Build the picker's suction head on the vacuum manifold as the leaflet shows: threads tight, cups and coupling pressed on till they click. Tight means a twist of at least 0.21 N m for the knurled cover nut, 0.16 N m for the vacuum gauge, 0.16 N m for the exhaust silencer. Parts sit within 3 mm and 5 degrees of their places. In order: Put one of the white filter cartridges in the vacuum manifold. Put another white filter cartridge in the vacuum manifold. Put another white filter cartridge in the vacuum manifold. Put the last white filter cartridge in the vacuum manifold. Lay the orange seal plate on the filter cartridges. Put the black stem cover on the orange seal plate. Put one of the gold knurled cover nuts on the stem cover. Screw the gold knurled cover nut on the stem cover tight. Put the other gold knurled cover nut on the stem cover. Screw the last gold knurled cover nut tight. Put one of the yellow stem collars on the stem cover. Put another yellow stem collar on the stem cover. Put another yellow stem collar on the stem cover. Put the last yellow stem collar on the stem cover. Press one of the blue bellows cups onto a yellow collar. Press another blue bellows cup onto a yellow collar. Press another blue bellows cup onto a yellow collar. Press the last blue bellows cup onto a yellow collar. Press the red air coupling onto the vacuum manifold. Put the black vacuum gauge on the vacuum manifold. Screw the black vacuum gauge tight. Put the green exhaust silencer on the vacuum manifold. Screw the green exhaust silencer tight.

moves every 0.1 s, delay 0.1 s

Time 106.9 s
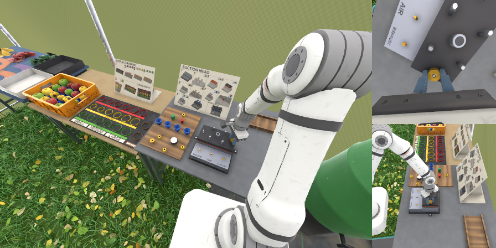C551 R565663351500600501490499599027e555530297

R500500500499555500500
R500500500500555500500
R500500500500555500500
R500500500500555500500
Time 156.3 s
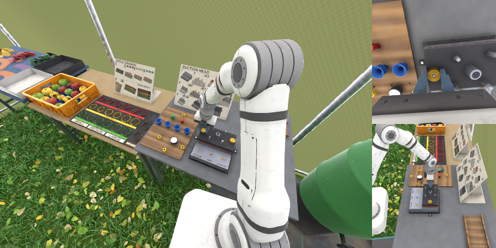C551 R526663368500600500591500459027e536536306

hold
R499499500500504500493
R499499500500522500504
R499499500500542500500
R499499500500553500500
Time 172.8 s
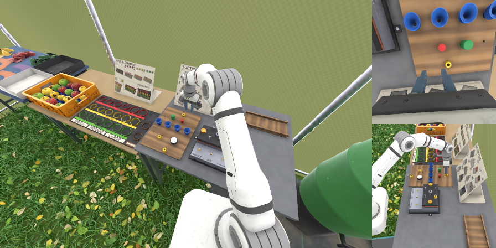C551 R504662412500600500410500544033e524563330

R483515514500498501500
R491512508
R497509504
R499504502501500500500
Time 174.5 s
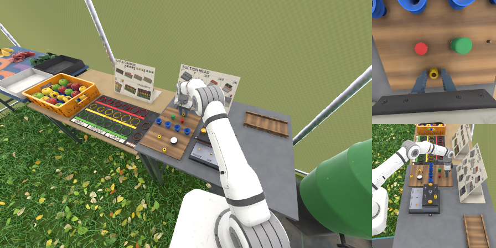C551 R496681418500600501409500541033e519581338

R500500499500500500467
hold
hold
hold
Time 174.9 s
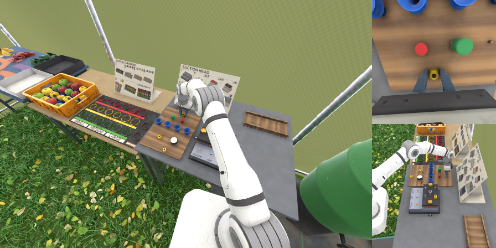C551 R496681418500600501409499541025e519581338

hold
hold
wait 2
R500494500
R501488499
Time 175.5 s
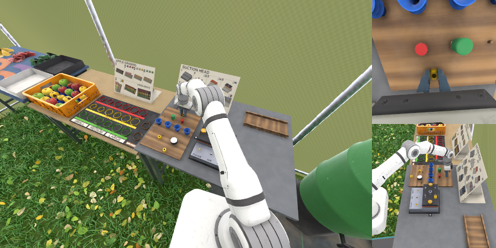C551 R496681418500600501409500541017e519581338

R507480493
R515475484
R525471475
R532471468
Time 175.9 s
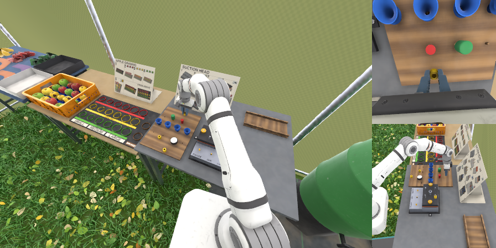C551 R500673414500600501409499540017e521573335

R535472463
R536474461
R537476461
R538478461
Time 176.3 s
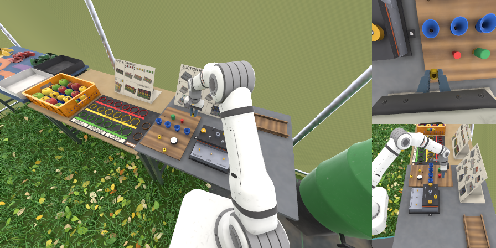C551 R514662399499600501409499540017e529554324

R538480461
R538482461
R535485463
R531489467
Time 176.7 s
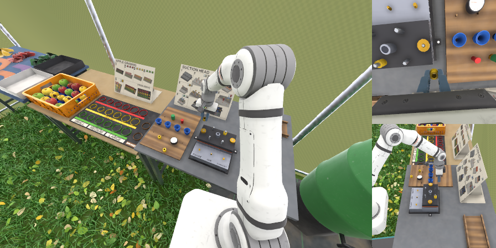C551 R530654382499600501409499541017e537539311

R526494473
R521498480
R513502487
R506505493
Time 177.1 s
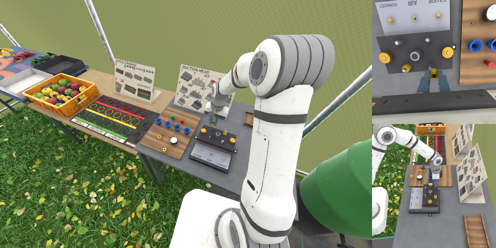C551 R540652372500600501409499540017e543533302

R502504498
hold
hold
hold
hold
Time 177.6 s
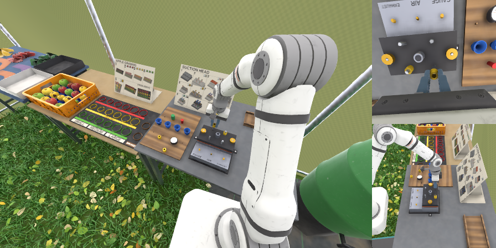C551 R541654371500600501409500541017e543532302

R499502500
R499503500
R500505500
R500505500
R500505499
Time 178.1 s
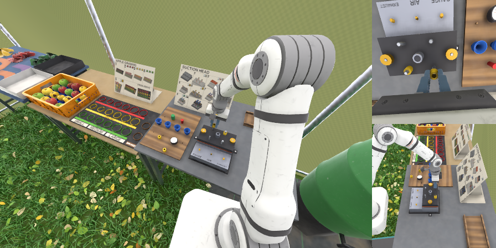C551 R541655371500600501409500541017e543533303

R500505500
R500505500
R500505500
R500505499
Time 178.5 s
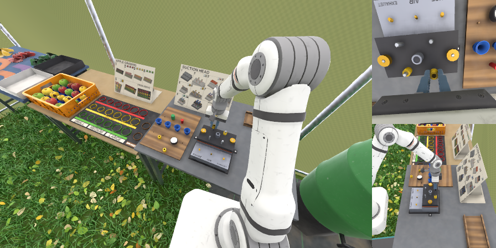C551 R541657371500600501409500541017e543534304

R500505499
R500505500
R500506500
R500506500
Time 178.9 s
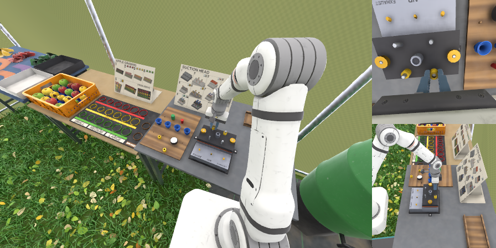C551 R541659371500600501409500541017e543535305

R500505500
R500505500
R500505500
R500505500
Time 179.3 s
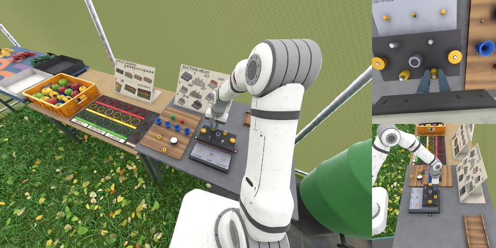C551 R541662371500600501409500541017e543536307

R500504500
hold
hold
R500500500
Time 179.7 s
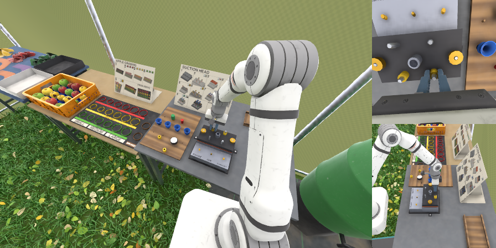C551 R541663371500600501409500541017e543536308

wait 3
R500500500500500500515
R500500500500500500511
hold
hold
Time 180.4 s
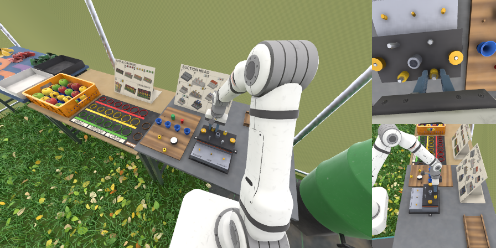C551 R541663371500600501409500541028e543536308

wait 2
R500495500
R499489499
R494480498
R485475495500500500505
